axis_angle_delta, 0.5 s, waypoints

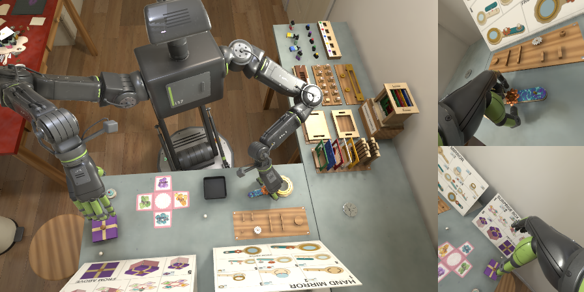R 411 -338 1221, -1 1 -100, 100 -5 -1, 96, tips 15 -12 123, 21 106 124, 4 106 125, -13 107 122, -28 104 102. L 481 178 807, 0 1 -100, -97 -26 0, 30, tips 16 -16 107, 16 -78 108, 6 -43 69, -10 -41 59, -22 -41 53. Base. Camera 711 -146 1940, -40 17 -90, 38 92 1

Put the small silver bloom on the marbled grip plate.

right position: 0.0 0.0 0.0; rotation: 0.11 -0.99 0.03 0.1
left position: 0.0 0.0 1.3; gripper: 3.0; thumb: -0.1 0.0 0.0; index: 0.0 0.0 0.0; middle: 0.0 -0.1 0.5; ring: 0.0 0.0 0.4; little: 0.2 0.2 0.5
base: 0.0 0.0 0.0
